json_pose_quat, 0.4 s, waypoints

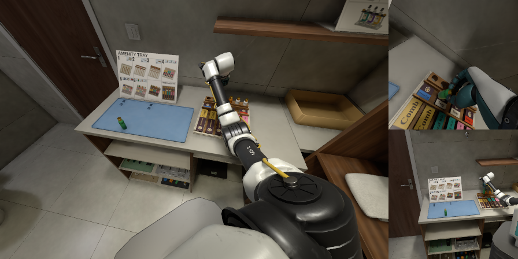R 581 -521 155, 0 0 -100, 71 -71 0, 11, tips 15 32 125, 22 59 124, 3 59 123, -10 40 66, -22 39 59. Base. Head -32 47. Camera 82 -47 579, 55 -36 -76, -52 -85 2
{"arm": {"position": [0.581, -0.521, 0.155], "rotation": [0.001, 0.923, 0.384, -0.002], "gripper": 0.011, "thumb": [0.015, 0.032, 0.125], "index": [0.022, 0.059, 0.124], "middle": [0.003, 0.059, 0.123], "ring": [-0.010, 0.040, 0.066], "little": [-0.022, 0.039, 0.059]}, "base": [0.000, 0.000, 0.000], "head": [-0.551, 0.815]}

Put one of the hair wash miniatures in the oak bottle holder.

{"arm": {"position": [0.623, -0.554, 0.150], "rotation": [0.043, 0.922, 0.382, -0.044], "gripper": 0.000, "thumb": [0.015, 0.040, 0.123], "index": [0.022, 0.055, 0.122], "middle": [0.004, 0.056, 0.121], "ring": [-0.010, 0.040, 0.065], "little": [-0.021, 0.039, 0.059]}}
